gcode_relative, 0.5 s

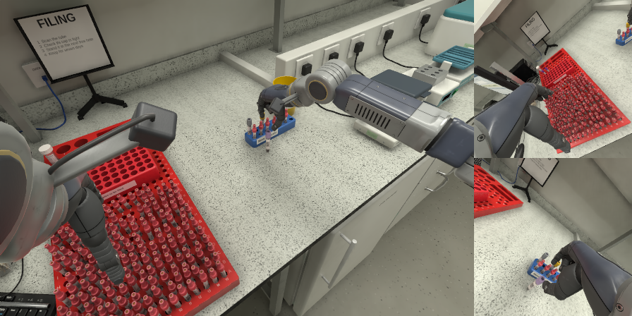R 795 -259 127, 23 0 -97, 97 0 23, 24, tips 15 20 124, 15 74 126, 6 43 74, -10 40 66, -21 39 60. L 582 183 286, 0 0 -100, -100 0 0, 96, tips 15 12 123, 21 -106 124, 4 -106 125, -13 -107 122, -28 -104 102. Camera 351 123 555, 61 -37 -70, -57 -82 -6

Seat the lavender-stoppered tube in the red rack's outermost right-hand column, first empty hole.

T1 G91 G1 X3.1 Y-0.2 Z-13.2 A0.0 B0.0 C0.0 S24.3
